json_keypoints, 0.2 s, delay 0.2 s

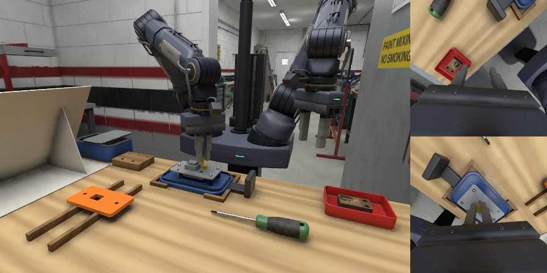R 443 27 970, 0 0 -100, 75 -66 0, 12. L 367 291 1032, 0 0 -100, -76 -65 0, 52. Base. Camera 982 274 1198, -88 -39 -28, -41 91 1
{"right": {"points": [443.6, 27.4, 1090.4, 431.0, 38.1, 970.5, 455.3, 16.9, 970.4]}, "left": {"points": [366.7, 291.6, 1152.3, 339.5, 267.9, 1032.3, 394.6, 314.5, 1032.2]}, "base": [0.0, 0.0, 0.000]}

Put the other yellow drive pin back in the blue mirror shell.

{"right": {"points": [444.4, 25.8, 1074.3, 437.2, 32.4, 954.3, 452.5, 19.2, 954.4]}, "left": {"points": [366.8, 291.6, 1152.2, 339.5, 268.0, 1032.2, 394.6, 314.6, 1032.2]}, "base": [-0.1, 0.0, 0.000]}
